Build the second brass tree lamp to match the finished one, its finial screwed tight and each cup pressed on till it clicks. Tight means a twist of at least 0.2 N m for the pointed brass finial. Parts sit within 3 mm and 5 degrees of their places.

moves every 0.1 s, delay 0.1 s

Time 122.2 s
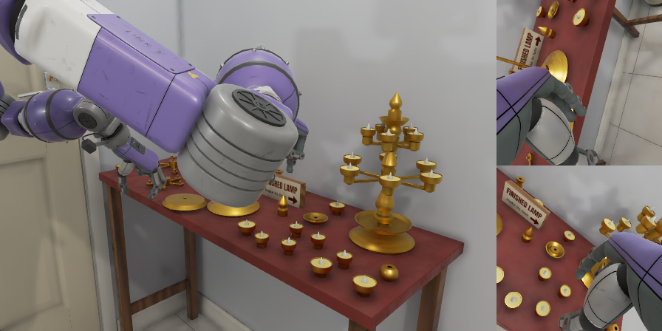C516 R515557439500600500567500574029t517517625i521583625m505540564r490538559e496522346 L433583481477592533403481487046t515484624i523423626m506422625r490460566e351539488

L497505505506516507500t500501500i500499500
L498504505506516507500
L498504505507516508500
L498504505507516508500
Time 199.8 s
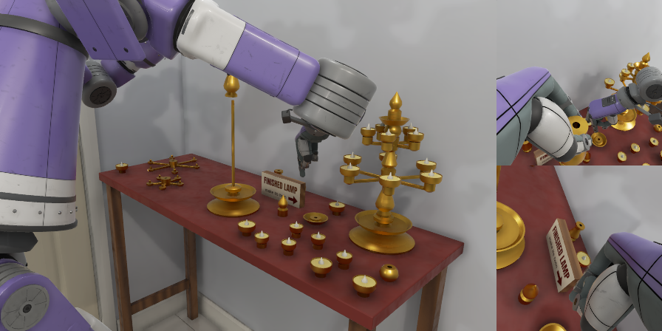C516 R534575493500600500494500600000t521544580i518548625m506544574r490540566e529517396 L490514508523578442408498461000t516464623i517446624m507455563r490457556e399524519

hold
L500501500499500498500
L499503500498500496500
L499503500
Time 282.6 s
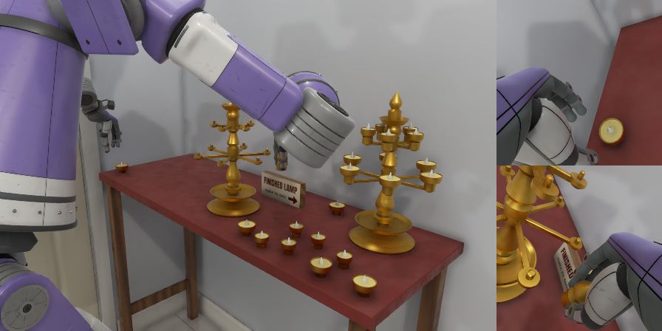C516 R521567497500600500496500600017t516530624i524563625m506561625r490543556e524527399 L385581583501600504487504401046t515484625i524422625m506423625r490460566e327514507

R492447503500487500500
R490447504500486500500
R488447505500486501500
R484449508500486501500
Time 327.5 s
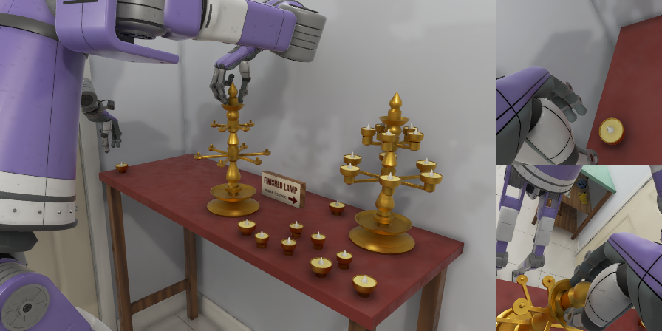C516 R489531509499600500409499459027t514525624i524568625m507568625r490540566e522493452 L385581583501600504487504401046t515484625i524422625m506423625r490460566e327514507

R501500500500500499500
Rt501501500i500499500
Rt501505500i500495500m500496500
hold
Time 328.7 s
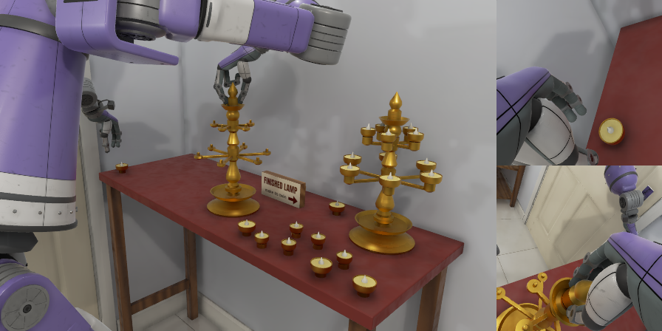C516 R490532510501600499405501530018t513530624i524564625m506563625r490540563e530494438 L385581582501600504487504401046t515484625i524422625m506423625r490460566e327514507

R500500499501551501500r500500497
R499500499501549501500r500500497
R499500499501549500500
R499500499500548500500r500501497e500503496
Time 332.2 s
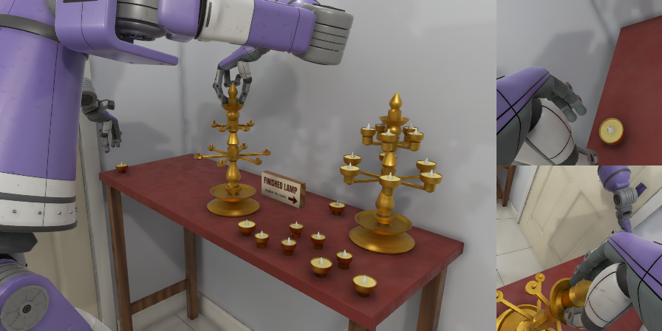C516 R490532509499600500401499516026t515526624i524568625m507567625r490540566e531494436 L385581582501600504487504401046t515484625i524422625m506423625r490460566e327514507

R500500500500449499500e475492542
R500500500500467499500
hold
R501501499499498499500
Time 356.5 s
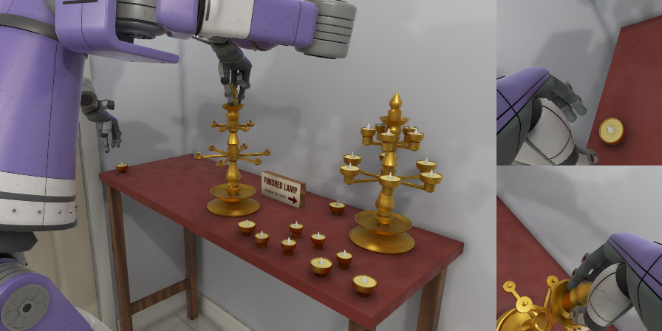C516 R489532510500600501554499584015t509530623i525560625m505562625r490541557e531492437 L385581583501600504487504401046t515484625i524422625m506423625r490460566e327514507

R502499500499513500500r499501499
hold
Rt515534485i497484493m498485492r500501499
hold
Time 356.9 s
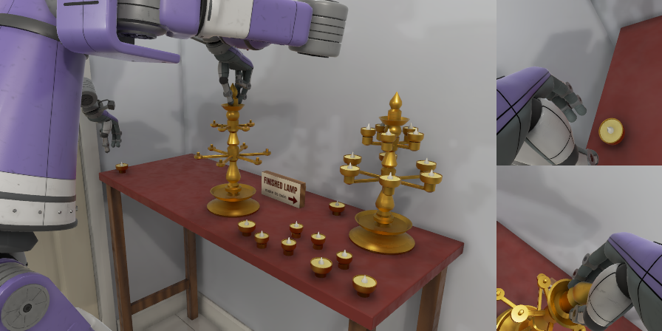C516 R490532509500600500567500574015t509530623i524560625m507560624r490543556e529492440 L385581582501600504487504401046t515484625i524422625m506423625r490460566e327514507

Rt512526491i497488495m498488494 L500501501t500503500i500498500m500497500
Rt504509498i499496499m500496499 L504508503t500505500i500495500m500495500
Rt500499500i500501500m501500500r499500500 L509516506
Rt500499500m501501500 L512522509
R498499500t501499500i500502500m500502500 L512524510
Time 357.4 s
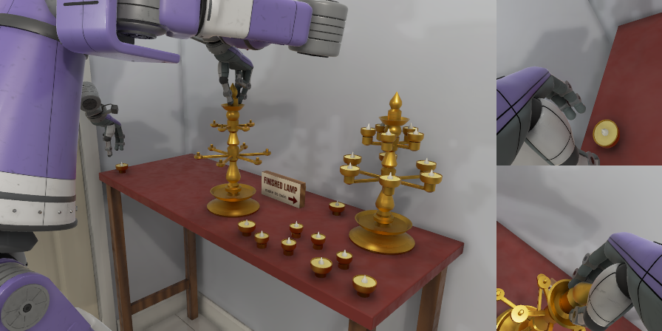C516 R490532510500600501567500574018t508528624i524561625m508561625r490543556e529492440 L388585584501600504487504401055t515488625i524418625m507418625r490460566e330517508

R498491500t501498500i500502500m500502500 L510526507
R499482500t502495500i500506500m500506500r500499502 L505523504
R500474500t504490500i500511500m500513499r501499505 L502518501500499500500
R500473500t505491500i500512500m499513499r501497506 L500513500
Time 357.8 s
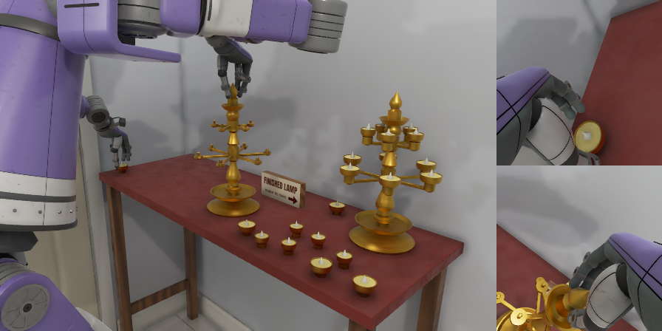C516 R490526510500600501567500574026t510524624i524566625m508566625r489542557e529490441 L391596587501600504487504401056t515488625i524417625m507418625r490460566e338524509

R500477500m499508500r501498506 L500507500
R500484500r500499505
R500491500t501500501r500500504
hold
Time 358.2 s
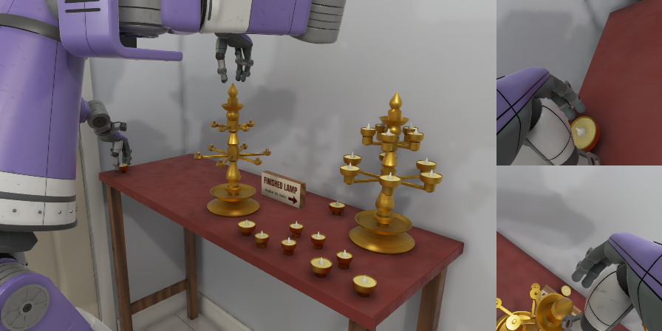C516 R490517510500600500567500574044t514517624i524576625m507576625r490540564e529485442 L391598587501600504488504401056t515488625i524417625m507418625r490460566e339526509

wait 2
Lt500496500i500503500m500503500
Lt500494500i500505500m500505500
Lm500505500
Lt500495500i500505500m500505500
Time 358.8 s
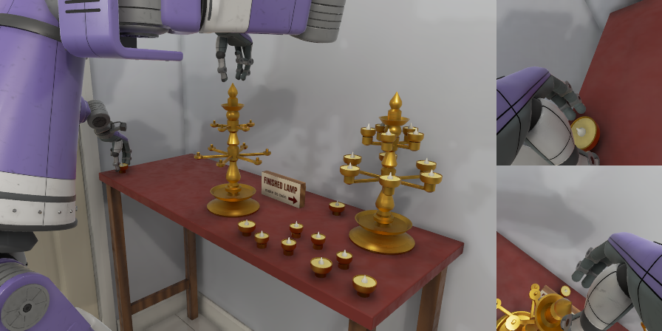C516 R490517510500600500567500574044t515517625i524576625m507576625r490540566e529485442 L391598587501600504488504401050t515486625i524420625m506420625r490460566e339526509

Lt500496500i500505500m500505500
Lt500496500i500505500m500505500
Lt500496500i500505500m500505500
Lt500499500i500505500m500505500
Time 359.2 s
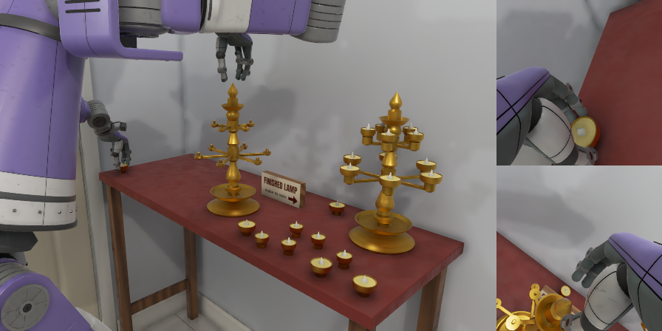C516 R490517510500600500567500574044t515517625i524576625m507576625r490540566e529485442 L391598587501600504488504401039t515481625i524426625m506427625r490460566e339526508

Li500502500m500500499
Lt501486497i499506499m500506498r500500499
Lt502472492i498511497m499511496r500500497
Lt504463487i498517495m499517494
Lr500500497
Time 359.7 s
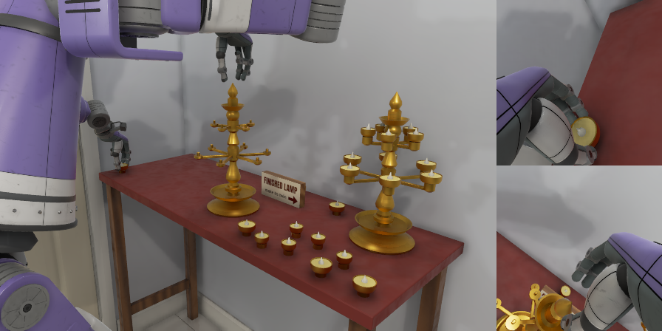C516 R490517510500600500567500574044t515517625i524576625m507576625r490540566e529485442 L391598587501600504488504401035t515478624i524429626m506429625r490460565e339526509

Li498518495m500518494r500500497
hold
L500497500r500500497
L500493500
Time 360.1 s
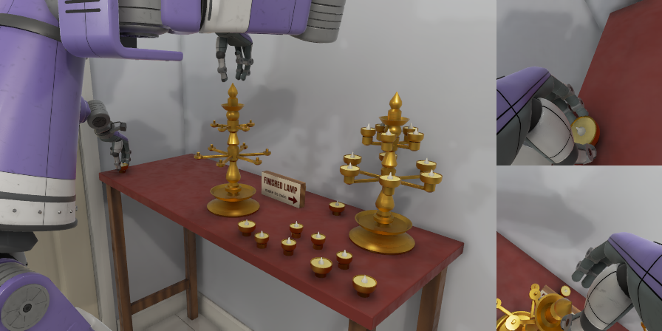C516 R490517510500600500567500574044t515517625i524576625m507576625r490540566e529485442 L391598587501600504488504401033t515477624i524429625m506429625r490460561e339526509

L500488501t503465487r500499497
L501487500
L501491500
L500496500r500499498
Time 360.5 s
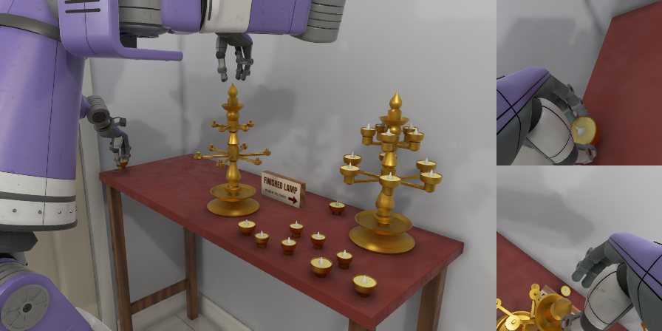C516 R490517510500600500567500574044t515517625i524576625m507576625r490540566e529485442 L391594587501600504488504401033t515477624i524429625m506429625r490459558e338525509

hold
hold
R510500494500501500500 L510496496500505500500
R522500487500503500500e510498479 L522492491500509500500
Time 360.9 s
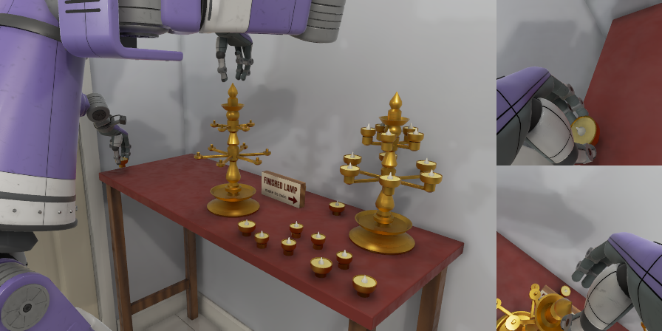C516 R490517510500600500567500574044t515517625i524576625m507576625r490540566e529485442 L391593587501600504488504401033t515477624i524429625m506429625r490458556e337524509

R533501480500505500500e514498467 L535487485500513500500
R540502474500507499500e515500459 L544484481500517500500
R542505470501507499500e513502453 L547482481500519500500
R542509468500508500500 L548483479500519500500
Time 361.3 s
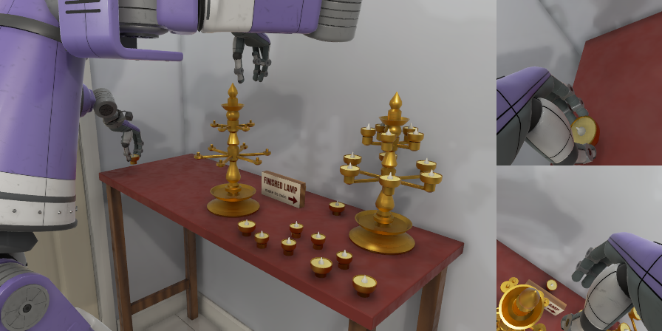C516 R505518500501600501573499569044t515517625i524576625m507576625r490540566e536485423 L408587580501600504466504406033t515477624i525429625m506429625r490458556e340524511

R540512467500508500500 L548482479500519500500
R538515464500508499500 L549482479500519500500e519498512
R535518463500507499500 L549482480499519500500
R533520462500507500500 L548482480499519500500
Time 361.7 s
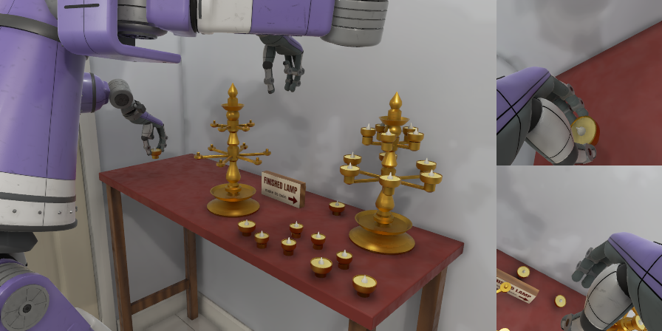C516 R520523487501600501579498561044t515517625i524576625m507576625r490540566e538487407 L426581572502600504444504418033t515477624i525429625m506429625r490458556e346524515

R529523462500507500500 L548483480500519500500
R527525461500508500500 L549482480500519499500
R524527459500508499500 L549481480500519499500
R522528458500508499500 L549481480500520500500
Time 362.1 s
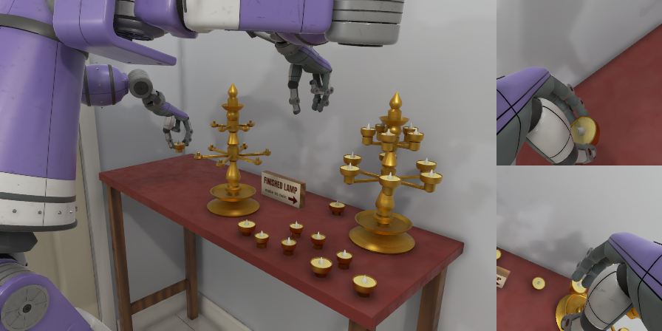C516 R533532471501600501585498552044t515517625i524576625m507576625r490540566e535487385 L447573564503600503423504437033t515477624i525429625m506429625r490458556e357524519

R518528459501507500500 L548482480500519500500
R516530459500507500500 L548482480499519500500
R514531458500508499500 L549482479499519500500
R513531457500508499500e483490473 L549482480500519500500e543488506
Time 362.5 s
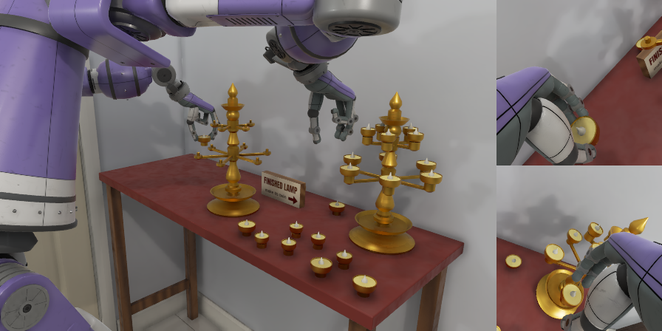C516 R541545453502600501591498542044t515517625i524576625m507576625r490540566e528482368 L468565555503600502408504462033t515477624i525429625m506429625r490458556e373522523

R510531457500507500500e483491476 L547483480500519499500e543486503
R508532456500508500500 L546482480500518499500
R506532456500508500500 L541484480500517500500
R504532457500507499500 L532489479500515500500
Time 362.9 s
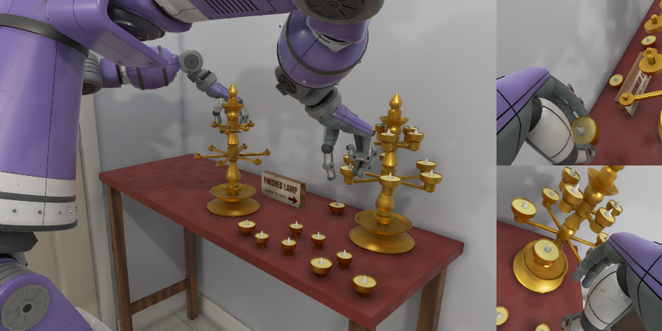C516 R546558434503600501595497531044t515517625i524576625m507576625r490540566e521478357 L489557546504600500401504489033t515477624i525429625m506429625r490458556e393517524

R501532456500507499500 L518494475500509499500
R500531456500508500500 L504500471
R499528459500507500500 L495506476
R498526462500506499500 L495508484500500500500
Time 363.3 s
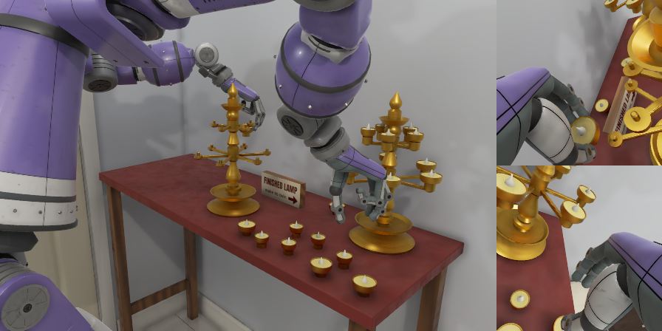C516 R547572416504600501598496521044t515517625i524576625m507576625r490540566e517475353 L498555536504600500400504504033t515477624i525429625m506429625r490458556e400516522

R498519473500505499500 L498506492i497519494r500499500
R499512483500504500500
R499506491
R499502497
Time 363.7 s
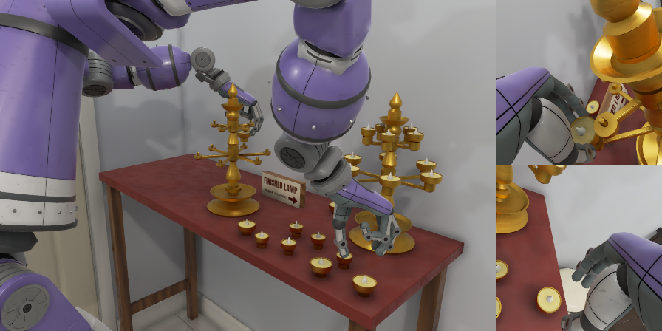C516 R547581403505600501599495513044t515517625i524576625m507576625r490540566e516475352 L496557531504600500400504504033t515477624i524429625m506429625r490457556e398518522

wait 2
L500500500
L500502500
L500505500
L500509500
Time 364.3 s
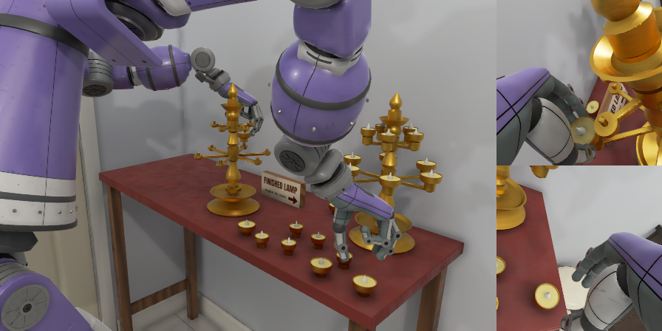C516 R547581402504600501599496513044t515517625i524576625m507576625r490540566e516475352 L496557531504600500400504504033t515477624i524429625m506429625r490457556e398518522

L500510500
L500509500
L500506500
hold
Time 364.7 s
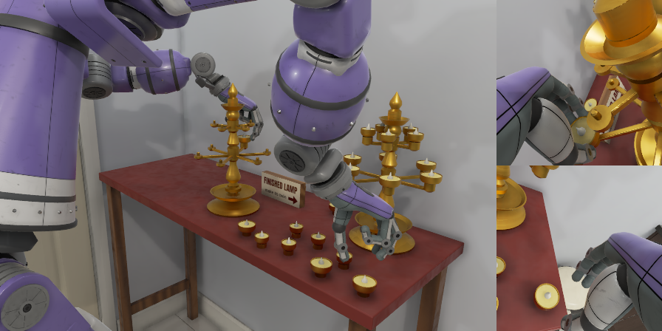C516 R546581402504600501599495513044t515517625i524576625m507576625r490540566e516475352 L496560531504600500400504504033t515478624i524429625m506429625r490457556e398520521

hold
R504508505t500497499i500503500m500503500 L500503500t502473492i498514497m500513496
R507516510t500494499i500506500m500506500 L499502500t501491498i499505499m500505499
R510521513 L500501500t500501500i500499500m500499500
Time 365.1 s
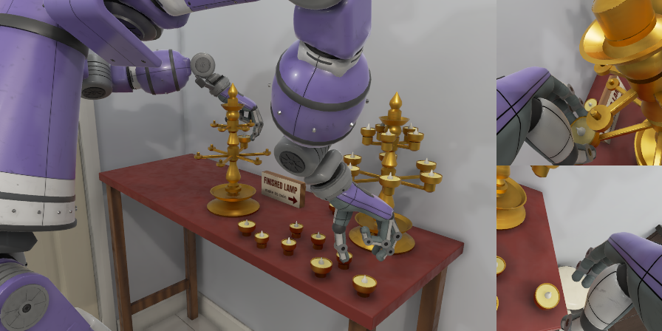C516 R547583403504600501599496513045t515517625i524577625m507577625r490540566e517476353 L496560531504600500400504504033t515478624i524429625m506429625r490457556e398520521

R510524513t501496500 L500499501t500501500i500499500m500499500
R507524509 L500490501t500501500i500498500m500498500
R504522505 L501480504t500501500i500498500m500498500
R501518502 L504478514t500506500i500495500m500495500r500501501
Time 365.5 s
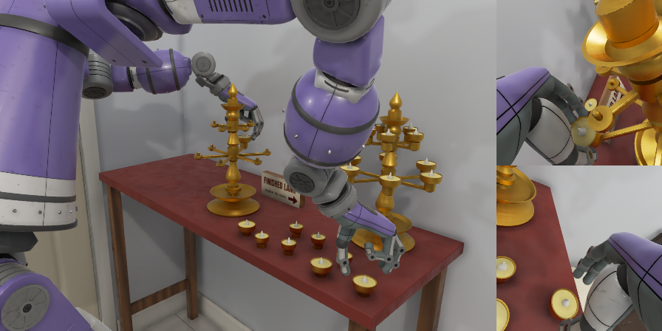C516 R551592408504600501599496513056t515511624i524582625m507582625r490540566e524484362 L497559531504600500400504504038t515480624i525427625m506427626r490457556e398519521

R500514500 L508485524t500508500i499492500m500492500r500501505
R500507500 L508491524t500506500i499494500m500494500r500503506
R500502500 L506495519r500502507
L503497510r500501505
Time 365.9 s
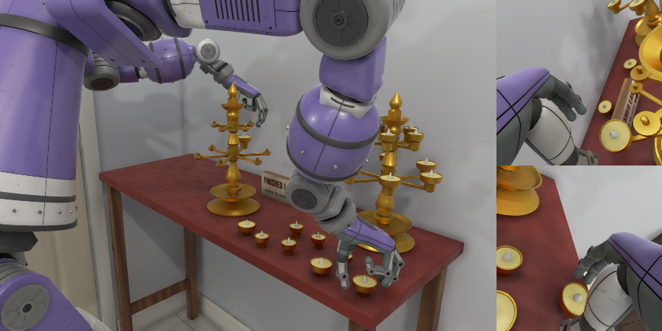C516 R551598408504600501599496513056t515511624i524582625m507582625r490540566e527488366 L499552539504600500400504504052t515487624i524420625m506420626r490458560e403514523

Lr500500504
hold
Lt500499500
Rt500504500i500497500m500497500
Rt500506500i500495500m500495500
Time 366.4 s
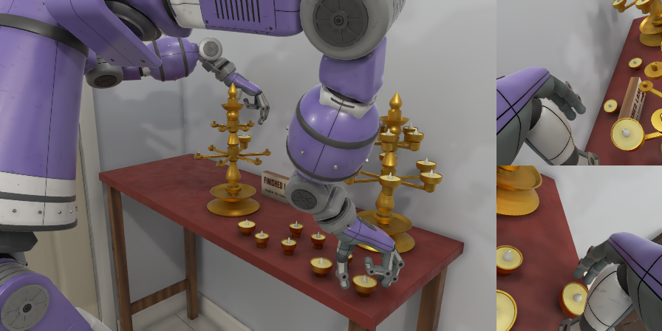C516 R551598408504600501599496513056t515511624i524582625m507582625r490540566e527488366 L500551542504600500400504504053t515487624i524420625m506419626r490460566e404513522

Rt500506500i500495500
Rt500505500i500495500m500495500
Rt500504500i500495500m500495500
Rm500495500
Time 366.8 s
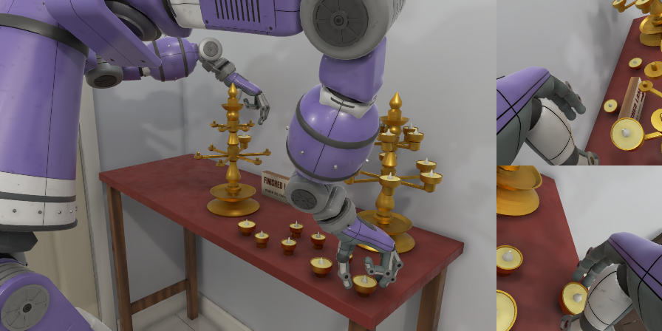C516 R551598408504600501599496513045t515517624i524577625m507577625r490540566e527488366 L500551542504600500400504504052t515487624i524420625m506419626r490460566e404513522

Rt500503500i500496500m500495500
Rt500504500i500496500m500495500
Rt500499500i500496500m499500500
Rt499500500i500501500m500499500
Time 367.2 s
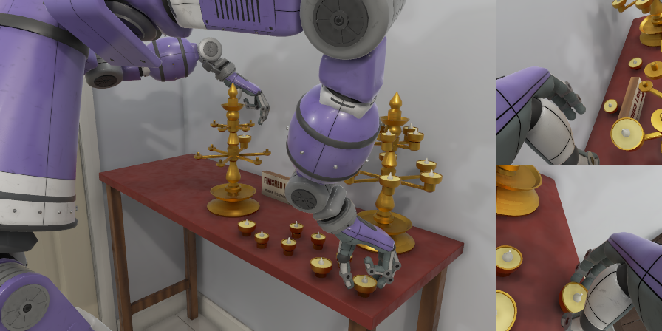C516 R551598408504600501599495513037t515519624i524571625m507572625r490540566e527488366 L500551542504600500400504504052t515487624i524420625m506419626r490460566e404513522

Rt500514498i499495499m499494498r500501499
Rt502527493i498490497m500487496r500500497
Ri498488497
Rt502524493i498487497m500486495r500500497
Rr500500497
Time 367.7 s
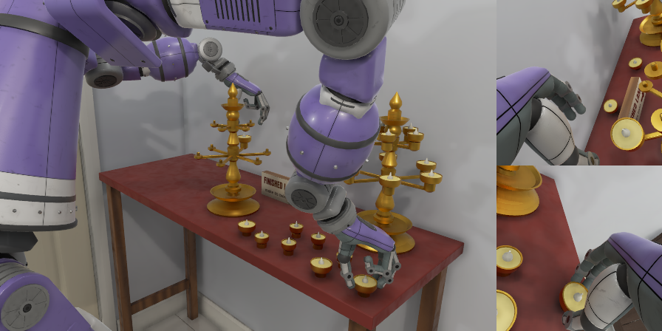C516 R551598408504600501599496513034t515522624i524571625m506571625r490540563e527488366 L500551542504600500400504504052t515487624i524420625m506419626r490460566e404513522

R500497500
R500493500m499487496r500500497
R500488500
R500487500r500501497
